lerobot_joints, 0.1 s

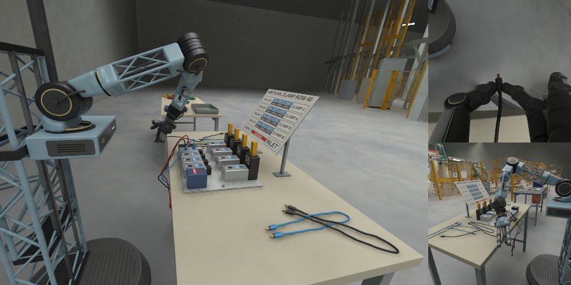R joints 5 65 58 118 -36 28 -35, 380 473 876, -41 40 -82, -11 87 48, 6, tips 0 -16 175, 30 105 172, 0 13 177, -30 106 171. Torso joints 553. Base. Camera 377 -852 1309, 27 91 -32, 96 -27 5
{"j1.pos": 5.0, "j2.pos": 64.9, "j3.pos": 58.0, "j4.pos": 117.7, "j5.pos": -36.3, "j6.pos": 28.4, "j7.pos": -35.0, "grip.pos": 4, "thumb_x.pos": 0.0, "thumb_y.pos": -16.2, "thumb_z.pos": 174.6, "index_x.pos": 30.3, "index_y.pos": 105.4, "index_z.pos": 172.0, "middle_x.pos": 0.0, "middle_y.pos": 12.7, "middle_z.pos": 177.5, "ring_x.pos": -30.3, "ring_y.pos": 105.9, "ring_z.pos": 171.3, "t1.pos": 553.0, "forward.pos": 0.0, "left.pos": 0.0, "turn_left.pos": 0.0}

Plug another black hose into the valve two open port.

{"j1.pos": 3.4, "j2.pos": 57.6, "j3.pos": 59.4, "j4.pos": 120.7, "j5.pos": -43.4, "j6.pos": 28.0, "j7.pos": -23.0, "grip.pos": 0, "thumb_x.pos": 0.0, "thumb_y.pos": 14.0, "thumb_z.pos": 158.2, "index_x.pos": 30.3, "index_y.pos": 108.0, "index_z.pos": 169.9, "middle_x.pos": 0.0, "middle_y.pos": -32.7, "middle_z.pos": 146.8, "ring_x.pos": -30.3, "ring_y.pos": 102.0, "ring_z.pos": 173.5, "t1.pos": 552.8, "forward.pos": 0.1, "left.pos": 0.0, "turn_left.pos": 0.0}
